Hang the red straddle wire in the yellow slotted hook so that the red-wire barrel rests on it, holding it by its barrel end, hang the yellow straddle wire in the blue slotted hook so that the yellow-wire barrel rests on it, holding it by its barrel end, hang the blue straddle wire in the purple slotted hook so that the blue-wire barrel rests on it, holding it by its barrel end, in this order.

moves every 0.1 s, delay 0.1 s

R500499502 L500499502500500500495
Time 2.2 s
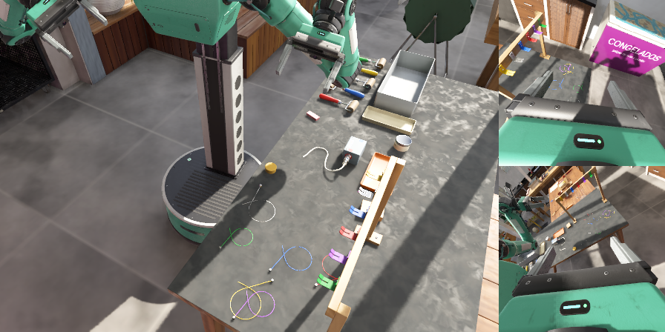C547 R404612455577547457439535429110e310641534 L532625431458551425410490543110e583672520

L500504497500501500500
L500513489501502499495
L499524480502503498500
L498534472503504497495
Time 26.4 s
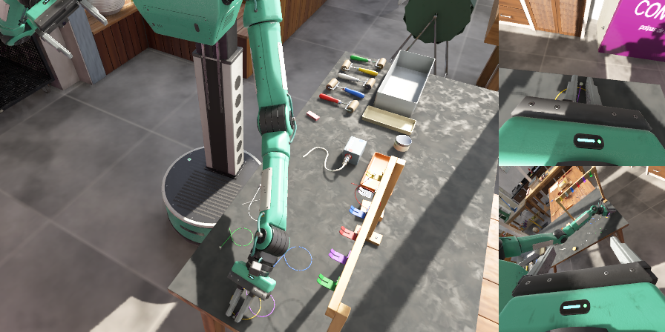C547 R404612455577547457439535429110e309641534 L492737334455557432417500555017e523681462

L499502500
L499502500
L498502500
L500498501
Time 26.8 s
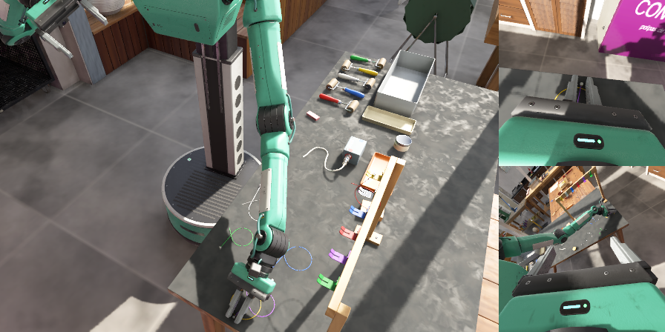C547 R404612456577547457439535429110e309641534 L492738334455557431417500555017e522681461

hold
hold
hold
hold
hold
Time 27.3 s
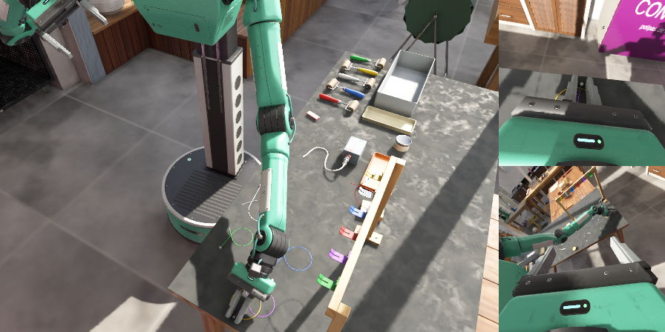C547 R404612455577547457439535429110e309641534 L492738334455557432417500555017e523681461

L500498501500500500483
hold
hold
L500498502
hold
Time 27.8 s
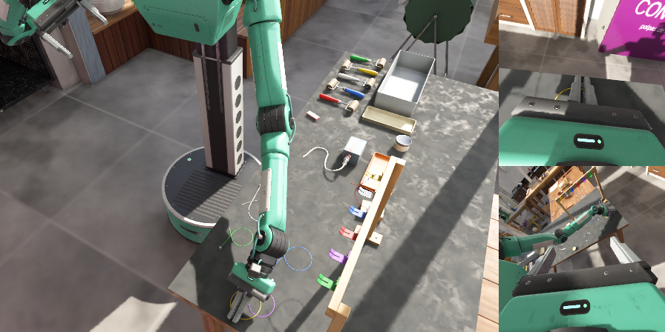C547 R404612455577547457439535429110e309641534 L492738334455557432417500555005e522681461

hold
hold
L500495501
L501492502
L503492506
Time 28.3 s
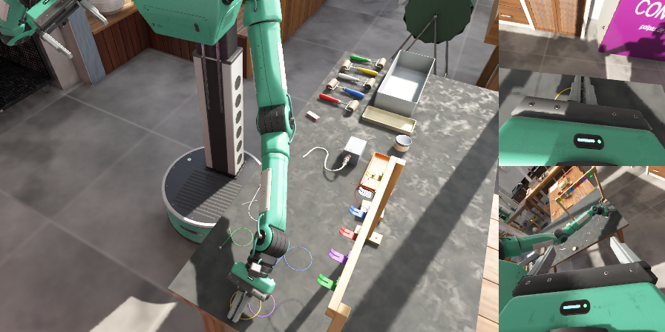C547 R404612455577547457439535429110e309641534 L492737334455557432417500555005e523681462

L506495509
L507498510
L506500508
L504504507
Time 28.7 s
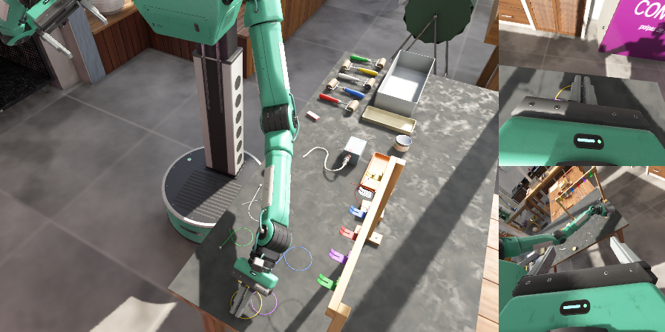C547 R404612455577547457439535429110e309641534 L494735337455557432417500555005e526683465

L503505505
L501504503
hold
hold
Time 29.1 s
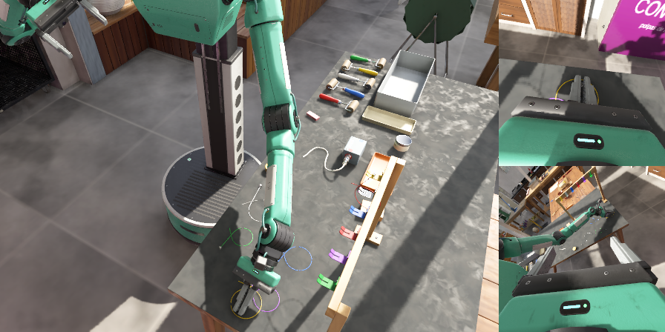C547 R404612455577547457439535429110e309641534 L495738339455557432417500555005e527684467

hold
L500498501500500500510
L500498501500500500508
hold
hold
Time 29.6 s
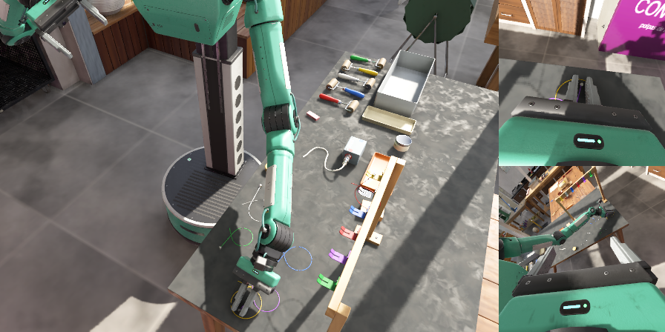C547 R404612455577547457439535429110e309641534 L495738338455557432417500555013e527684466

L501496501
L501492501
L501489503
L503487506
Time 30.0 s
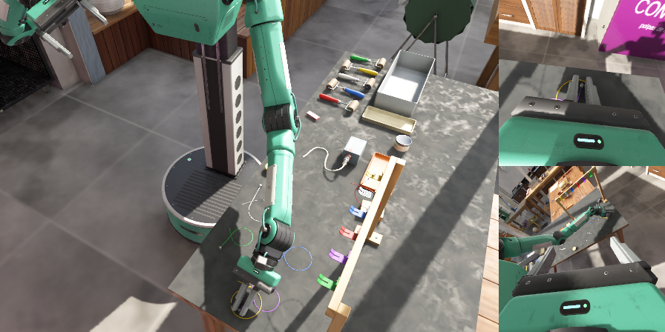C547 R404612455577547457439535429110e309641534 L495736338455557432417500555013e528684467

L510490512500501500532
L520496519500502501500
L528501526500504501500e521507521
L532499530499505501500e523507524
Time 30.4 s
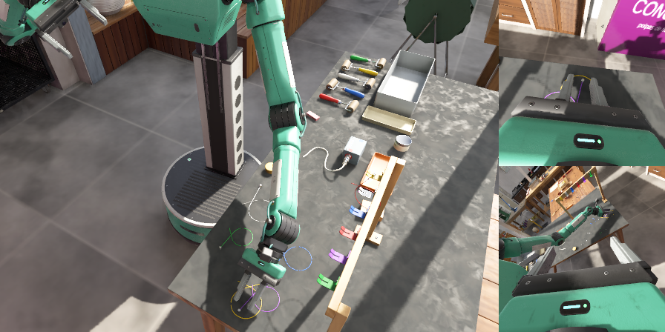C547 R404612455577547457439535429110e309641534 L500733343454558433417500556043e534686472

L533498531498505501500
L532499531498505501500
L527501527498505501500
L518502519498504501500
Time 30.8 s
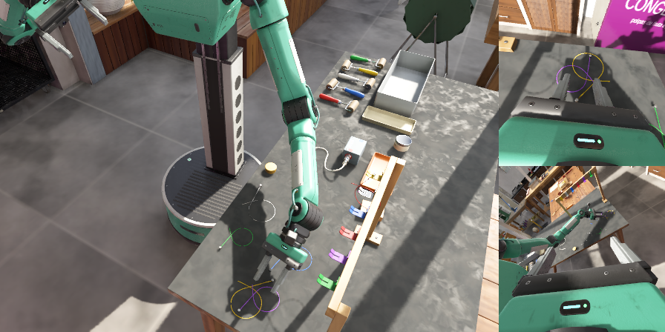C547 R404612455577547457439535429110e309641534 L514733356448556435422500562045e546689484

L510502511
L503501505500501500500
hold
hold
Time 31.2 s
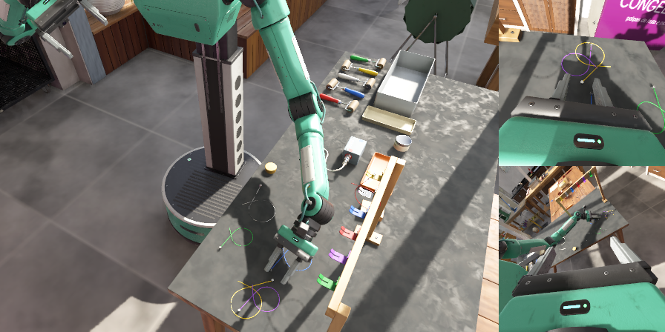C547 R404612455577547457439535429110e309641534 L519735361445554436424500565045e549689488

hold
L499499500500500500478
L497501499
L496502499500500500480
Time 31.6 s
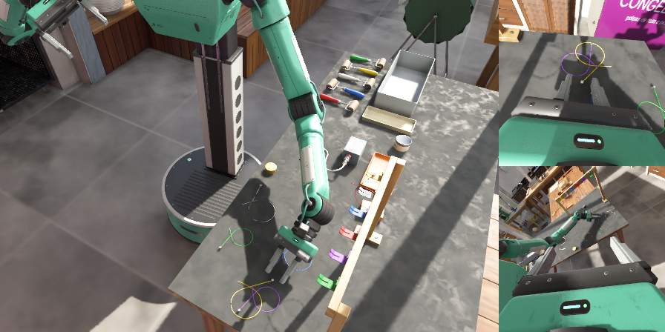C547 R404612455577547457439535429110e310641534 L519735361445555437424500565027e549689488

L497503499
L498503499
L498502499
L498502500
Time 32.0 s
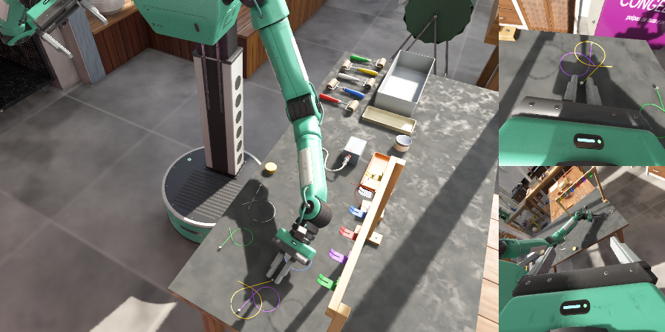C547 R404612455577547457439535429110e309641534 L518737360445555437424500565017e548689487

L498502500
L498503500
L499503500
L500499501
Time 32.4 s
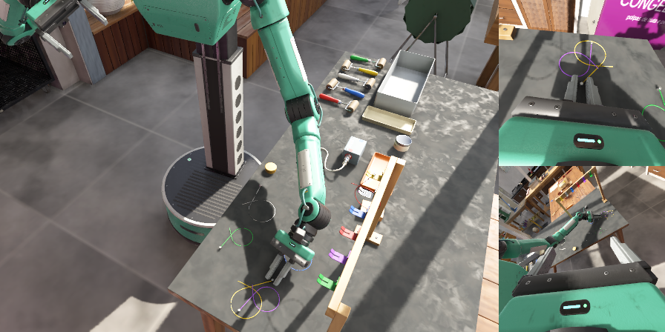C547 R404612456577547457439535429110e309641534 L517738360445554436424500565017e547689486

hold
hold
hold
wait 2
L500499501500500500483
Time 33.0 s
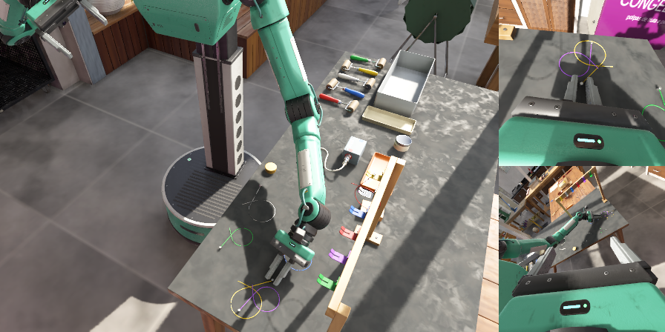C547 R404612455577547457439535429110e309641534 L517738360445555437424500565017e547689486

hold
hold
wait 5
L500499502
hold
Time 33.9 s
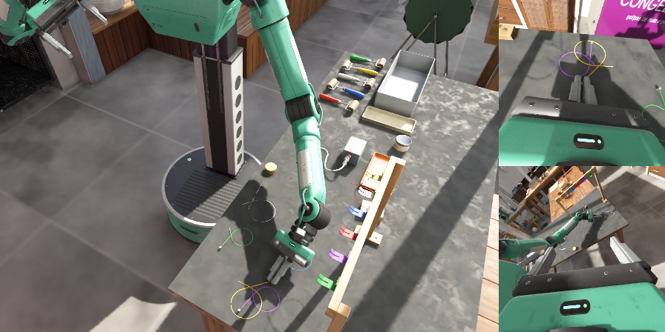C547 R404612455577547457439535429110e309641534 L517738360445555437424500565006e547689486

hold
L501498504
L502496506
L503494508
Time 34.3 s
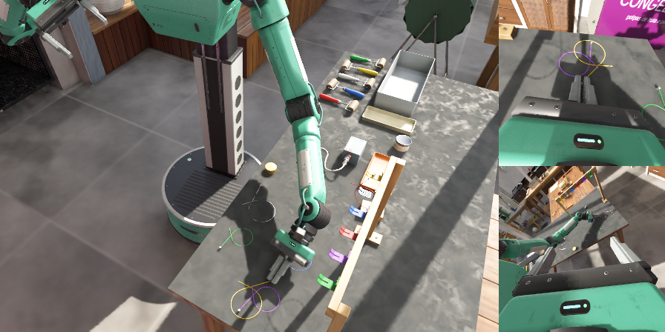C547 R404612455577547457439535429110e309641534 L517738360445555437424500565006e547689487

L504491509
L503485508
L502477506
L501473504
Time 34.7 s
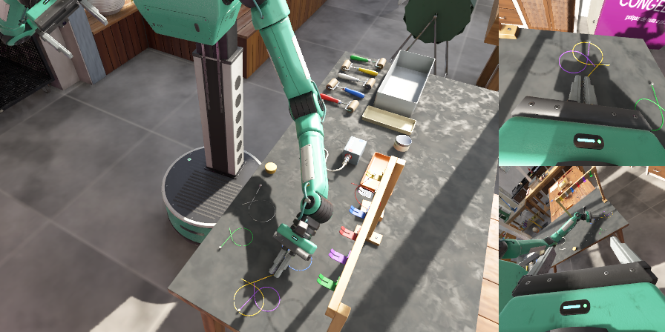C547 R404612455577547457439535429110e309641534 L519733364445555437424500565006e553688491

L501472502
L500482502
hold
hold
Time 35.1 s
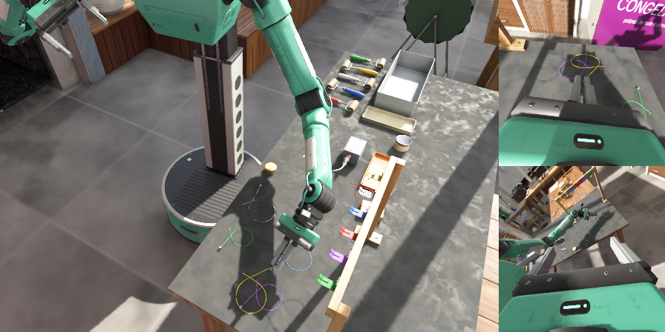C547 R404612455577547457439535429110e309641534 L519725365445555437424500565006e556687492

hold
hold
hold
hold
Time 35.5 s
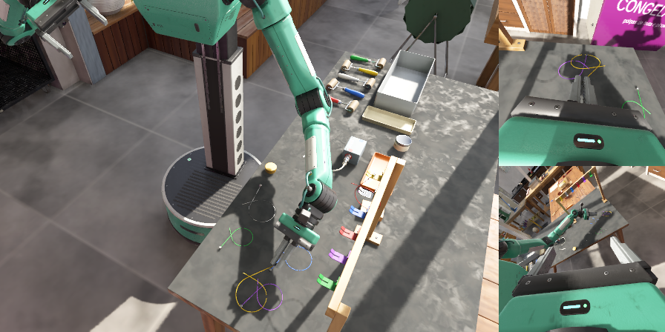C547 R404612455577547457439535429110e309641534 L519724364445555437424500566006e556687492

hold
hold
hold
hold
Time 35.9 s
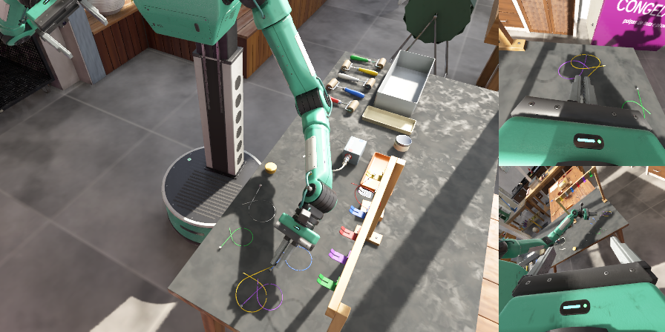C547 R404612455577547457439535429110e309641534 L519724364445555437424500565006e556687492

hold
hold
hold
hold
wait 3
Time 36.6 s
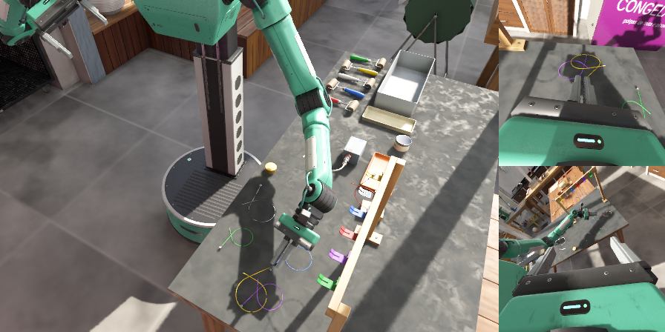C547 R404612455577547457439535429110e309641534 L519724364445555437424500565006e556687492

hold
hold
hold
L500494501e497501499
L500490501
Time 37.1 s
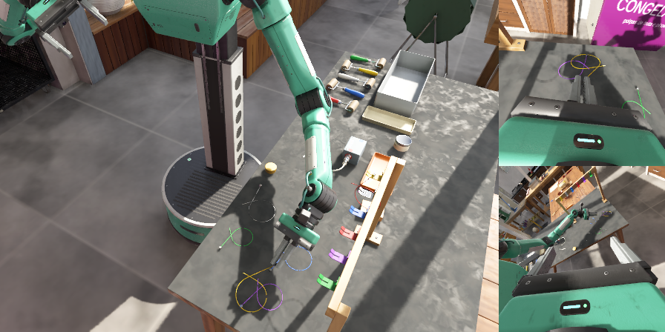C547 R404612455577547457439535429110e309641534 L519724364445555437424500565006e556687492

L500489501
L500489502
L500488503
L500487504
